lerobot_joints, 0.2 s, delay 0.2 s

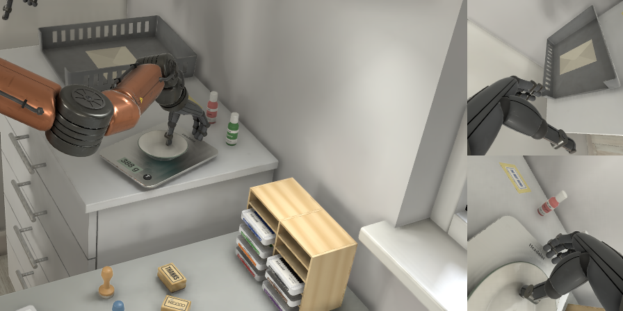R joints 82 87 81 90 -129 57 40, 500 -482 37, -5 0 -100, 92 -38 -5, 62, tips 13 1 104, 17 78 103, 3 73 105, -11 71 102. L joints -60 58 -48 106 35 5 -3, 523 -27 204, 0 0 -100, -100 0 0, 81, tips 13 10 103, 18 -89 104, 3 -89 105, -11 -90 102. Torso joints 241. Camera -822 -1105 973, 78 29 -55, 42 -90 12
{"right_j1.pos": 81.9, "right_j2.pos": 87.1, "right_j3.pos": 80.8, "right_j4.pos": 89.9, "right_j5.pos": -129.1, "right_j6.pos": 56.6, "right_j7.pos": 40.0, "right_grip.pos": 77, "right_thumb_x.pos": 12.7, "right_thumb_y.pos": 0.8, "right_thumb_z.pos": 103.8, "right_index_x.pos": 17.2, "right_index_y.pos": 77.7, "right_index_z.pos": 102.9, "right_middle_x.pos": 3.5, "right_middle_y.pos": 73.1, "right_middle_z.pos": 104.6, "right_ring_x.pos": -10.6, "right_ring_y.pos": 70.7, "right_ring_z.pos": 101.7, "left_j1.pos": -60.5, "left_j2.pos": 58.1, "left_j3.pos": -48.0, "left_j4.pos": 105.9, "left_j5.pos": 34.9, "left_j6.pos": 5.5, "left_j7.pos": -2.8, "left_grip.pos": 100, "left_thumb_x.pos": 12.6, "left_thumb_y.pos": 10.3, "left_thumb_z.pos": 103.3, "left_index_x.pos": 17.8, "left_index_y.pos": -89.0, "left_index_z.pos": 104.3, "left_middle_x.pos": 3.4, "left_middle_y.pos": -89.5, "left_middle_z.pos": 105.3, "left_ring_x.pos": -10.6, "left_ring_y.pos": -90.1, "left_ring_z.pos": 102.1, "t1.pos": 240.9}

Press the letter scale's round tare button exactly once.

{"right_j1.pos": 91.5, "right_j2.pos": 84.3, "right_j3.pos": 84.7, "right_j4.pos": 104.1, "right_j5.pos": -132.4, "right_j6.pos": 57.9, "right_j7.pos": 44.7, "right_grip.pos": 60, "right_thumb_x.pos": 12.7, "right_thumb_y.pos": 9.8, "right_thumb_z.pos": 104.8, "right_index_x.pos": 17.1, "right_index_y.pos": 69.4, "right_index_z.pos": 104.7, "right_middle_x.pos": 3.5, "right_middle_y.pos": 70.1, "right_middle_z.pos": 105.6, "right_ring_x.pos": -10.1, "right_ring_y.pos": 71.1, "right_ring_z.pos": 101.5, "left_j1.pos": -60.4, "left_j2.pos": 58.2, "left_j3.pos": -47.8, "left_j4.pos": 105.9, "left_j5.pos": 35.0, "left_j6.pos": 5.3, "left_j7.pos": -2.8, "left_grip.pos": 100, "left_thumb_x.pos": 12.6, "left_thumb_y.pos": 10.3, "left_thumb_z.pos": 103.3, "left_index_x.pos": 17.8, "left_index_y.pos": -89.0, "left_index_z.pos": 104.3, "left_middle_x.pos": 3.4, "left_middle_y.pos": -89.5, "left_middle_z.pos": 105.3, "left_ring_x.pos": -10.6, "left_ring_y.pos": -90.1, "left_ring_z.pos": 102.1, "t1.pos": 242.1}
